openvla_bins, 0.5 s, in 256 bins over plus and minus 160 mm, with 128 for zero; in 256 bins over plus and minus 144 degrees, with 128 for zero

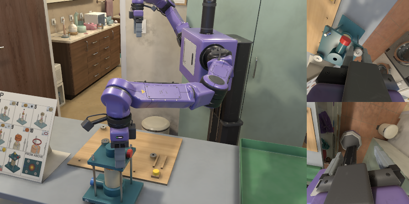R -86 -379 1515, -3 91 41, -17 -41 90, 94. L -98 172 819, -3 91 41, 13 41 -90, 27. Base. Camera 676, 3 -91 -41

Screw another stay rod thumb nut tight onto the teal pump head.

128 128 128 128 128 128 255 128 128 128 128 127 128 114 128 128 128
